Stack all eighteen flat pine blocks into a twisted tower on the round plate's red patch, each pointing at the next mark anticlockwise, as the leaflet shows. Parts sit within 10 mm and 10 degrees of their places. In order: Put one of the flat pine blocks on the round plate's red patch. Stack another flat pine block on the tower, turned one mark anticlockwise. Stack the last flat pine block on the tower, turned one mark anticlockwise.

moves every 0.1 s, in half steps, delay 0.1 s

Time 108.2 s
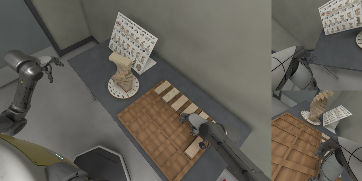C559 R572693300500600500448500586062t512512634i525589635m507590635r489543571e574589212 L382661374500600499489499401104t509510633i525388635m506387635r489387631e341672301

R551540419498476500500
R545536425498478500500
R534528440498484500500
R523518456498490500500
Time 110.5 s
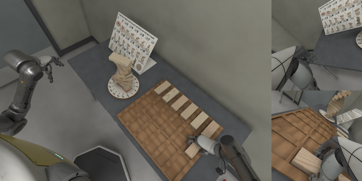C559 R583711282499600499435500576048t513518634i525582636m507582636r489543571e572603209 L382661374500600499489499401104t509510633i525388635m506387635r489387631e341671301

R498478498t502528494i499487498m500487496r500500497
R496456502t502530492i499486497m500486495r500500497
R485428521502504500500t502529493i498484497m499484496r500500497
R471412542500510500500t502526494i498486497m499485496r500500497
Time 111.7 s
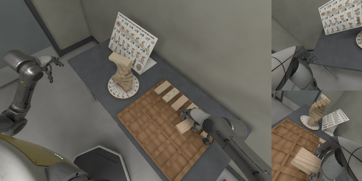C559 R563673309500600499453500588045t513519634i525580636m507581636r489545561e574579213 L382661374500600499489499401104t509510633i525388635m506387635r489387631e341672301

R434434570502518500500t501516498
R434438568502518500500t501515497
R434440570502518502500t501515497i500493499
R432440570502516502500t501514498m500493498
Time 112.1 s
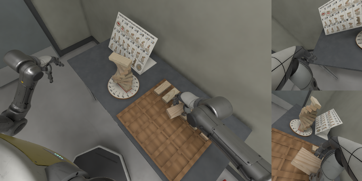C559 R550660324500600499464501593045t513519634i525580636m507581636r489547560e576584220 L382661374500600499489499401104t509510633i525388635m506387635r489387631e341672301

R430442570502516500500t501514498
R428442573502516500500t501515498
R426446573500516500500t501516497m499492498
R426448571500516500500t501516497
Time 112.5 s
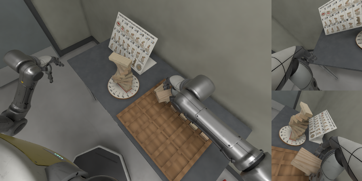C559 R536648340499600500476500597045t513519634i526580636m507581636r489547560e576592236 L382661374500600499489499401104t509510633i525388635m506387635r489387631e341672301

R424452571502518500500t501515498i499493499e484528603
R422454571502518500500t501515498
R420458571500516498500t501515498
R418462569500516498500t501515497
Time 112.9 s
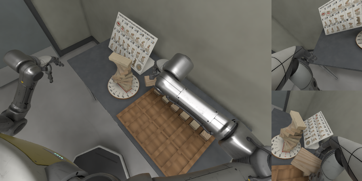C559 R521639355499600500488500599045t513519634i526580636m507581636r489547560e571597259 L382661374500600499489499401104t509510633i525388635m506387635r489387631e341671301

R416466569502516500500t501515497m500493498
R416468569502516500500t501515497
R414476567502516500500t501515498m500492498
R410482566502516500500t501517497i499492498
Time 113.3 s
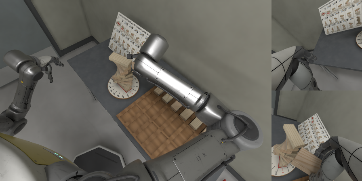C559 R504633370499600499500501600045t513519634i526580636m507581636r489547560e561600282 L382661374500600499490499401104t509510633i525388635m506387635r489387631e341671301

R408492564502516498500t502517497
R410498562502516498500t502517497e420502593
R415508553502514500500t502518497m500491498e425502577
R427512543502512500500t502519497i499491499
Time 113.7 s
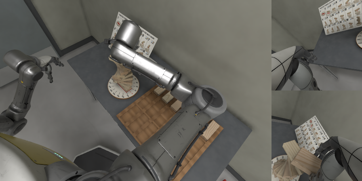C559 R485631384500600499512501599045t513519634i526580635m507581636r489547560e545601302 L382661374500600499490499401104t509510633i525388635m506387635r489387631e341671301

R448512529502508500500t502519497
R467510516502504500500t502519497
R484506507t502518496
Rt502516497i499492498
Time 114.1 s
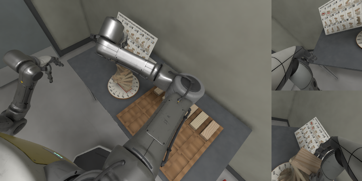C559 R474634391500600500517500599045t513520634i526581636m507581636r489547560e537602308 L382661375501600499489499401104t509510633i525388635m506387635r489387631e341671301

Rt502515498i499492499m499492498
Rt502515498i499493499
R502498496t502516498
Rt502516498i499492499
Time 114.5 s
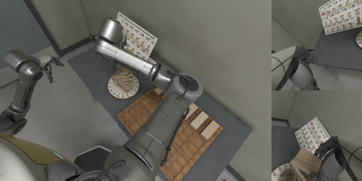C559 R474634391500600500517500599045t513519634i525581636m507581636r489547560e537602308 L382661374501600499489499401104t509510633i525388635m506387635r489387631e341671301

R504498496
R504498494t502515498i499493499
Rt502514498m500493498
R502498496t502513498i500494499
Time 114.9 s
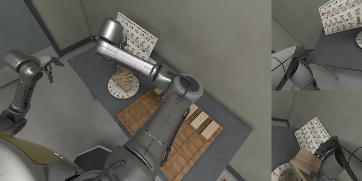C559 R475634390500600500517500599045t513519634i525581636m507581636r489547560e537602307 L382661374501600499489499401104t509510633i525388635m506387635r489387631e341671301

Rt501512498
Rt501512498m500494498
R500504498500502500500
R500516498t502514498i499494499
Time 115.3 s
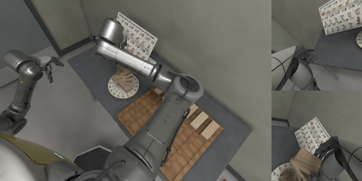C559 R475635390500600500517500598045t513519634i526580636m507581635r489547560e537603307 L382661374501600499489499401104t509510633i525388635m506387635r489387631e341671301

R498526498t502516497i499493499m500493498
R500524498t502516497m500492498
R500518498t501509499i500496499m500496499
R500512496t500501500i500499500m500499500
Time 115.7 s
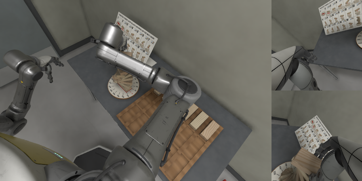C559 R475640390500600500518500598045t513519634i526581636m507581636r489547560e537606307 L382661374501600499489499401104t509510633i525388635m506387635r489387631e341671301

R500506496t500499500i500501500m500501500
Rt500499500
Rt500499500i500501500m500501500
Rt500499500i500501500m500501500
Rt499496500i500504500m500504500
Rt499494500i500508500m500507500r500498505
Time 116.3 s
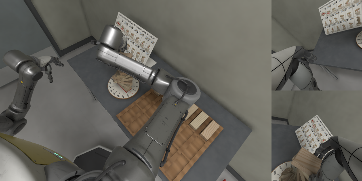C559 R474641390500600500518500598050t513517634i526583636m507583636r489547560e536607307 L382661374501600499489499401104t509510633i525388635m506387635r489387631e341671301

Rt499495500r500497507
Rt500498500r500497507
R502494498r500499506
R502478498
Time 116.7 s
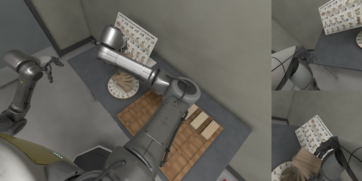C559 R474641390500600500518500598062t512511634i526590636m507590636r489544568e537606307 L382661374501600499489499401104t509510633i525388635m506387635r489387631e341671301

R508458500500498500500
R540446506500490500500r500500501
R577452509500482500500
R603482510500476500500e561474454
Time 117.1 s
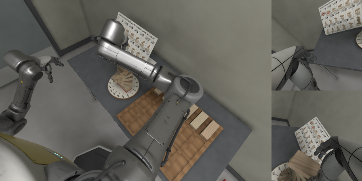C559 R480633391500600500513500599062t512512634i526590636m507590636r489544571e542601304 L382661375501600499489499401104t509510633i525388635m506387635r489387631e341671301

R611518505500474502500
R606546499500472502500
R598562496500472500500
R588574493500472500500
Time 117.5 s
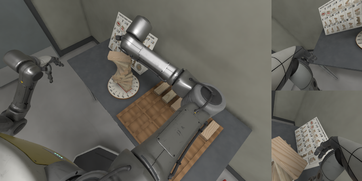C559 R502638393500600500494500600062t512512634i526590636m507590636r489544571e553601292 L382661374501600499489499401104t509510633i525388635m506387635r489387631e341671301

R584580491502474500500
R579584489502474500500
R575586487500472500500
R571590488500472500500
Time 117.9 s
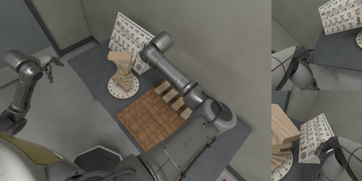C559 R519655391500600500474500597062t512512634i526590636m507590636r489544571e558607283 L382661374501600499489499401104t509510633i525388635m506387635r489387631e341671301

R567592486500472500500
R563592484502474500500
R561594482502474500500
R559596480500472500500
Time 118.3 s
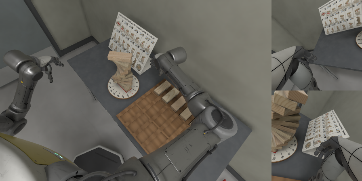C559 R533675388500600500455500589062t512512634i526590636m507590636r489544571e558612280 L382661374500600499489499401104t509510633i525388635m506387635r489387631e341671301

R553596481500472500500
R545588479500476500500
R535578478500478498500
R521556481502484498500
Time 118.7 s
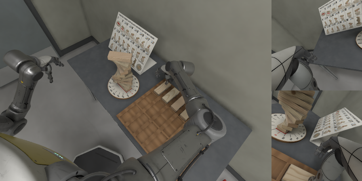C559 R544695384499600500439500580062t512512634i526590636m507590636r489544571e553620283 L382661374500600499489499401104t509510633i525388635m506387635r489387631e341671301

R511536485502492498500
R505516490500496498500
hold
hold
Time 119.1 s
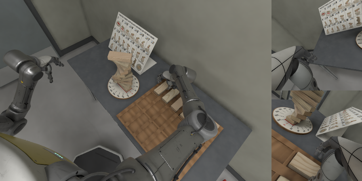C559 R546702382500600500434500575062t512512634i526590636m507590636r489544571e551623283 L382661374500600499489499401104t509510633i525388635m506387635r489387631e341671301

hold
hold
hold
R496496500
hold
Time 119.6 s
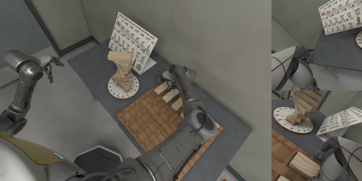C559 R546702382500600500434500575062t512512634i526590636m507590636r489544571e551623283 L382661374500600499489499401104t509510633i525388635m506387635r489387631e341671301

R496498500
hold
hold
R500512496
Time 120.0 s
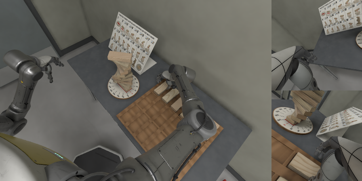C559 R546702382500600500434500575062t512512634i526590636m507590636r489544571e551623284 L382661374500600499489499401104t509510633i525388635m506387635r489387631e341671301

R500528496500502500500t500501500i500499500m500498500e485508515
R498536496t501504500i500495500m500494500
R500532498t501507500i500492500m500491500
R498524498t502510500i500490500m500494500
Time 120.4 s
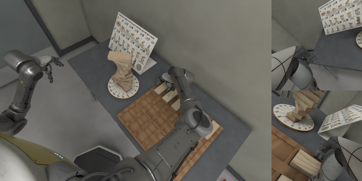C559 R546709382500600500435500576053t513515634i526585636m507584636r489544571e548625286 L382661374500600499489499401104t509510633i525388635m506387635r489387631e341672301

R500516498t501504500i500495500m500495500
Rt500500499i500499500m500498500
R498498496t500511498i499494499m499493498r500500499
R500478496t502524495i499489497m499488496r500500497
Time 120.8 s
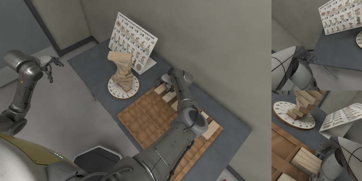C559 R546711382500600500435500576047t513518634i526581636m507581636r489544571e546626287 L382661374500600499489499401104t509510633i525388635m506387635r489387631e341672301

R500454498t502530493i498486497m499486495
R496422498500504500500t502527494i499488498r500500497
R494398496500510500500t502527494i499487498m500486496r500500497
R492386497500512500500t502526494r500500497e546444471
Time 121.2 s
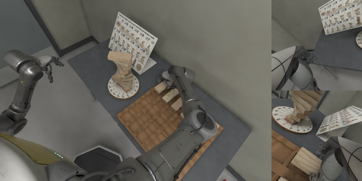C559 R545697382500600500438500578044t513519634i526580635m507580635r489544567e554620281 L382661374500600499489499401104t509510633i525388635m506387635r489387631e341672301

R488386497500512502500t501524495i499488498m500488497r500500497e539444478
R484386497500514502500t501521496i499490498m499489497r500501497e533446484
R480388499500514502500t501519496i499491498m499490497r500501497e527446486
R474390500500514500500t501518497i499492499m500491498r500501497e522446493
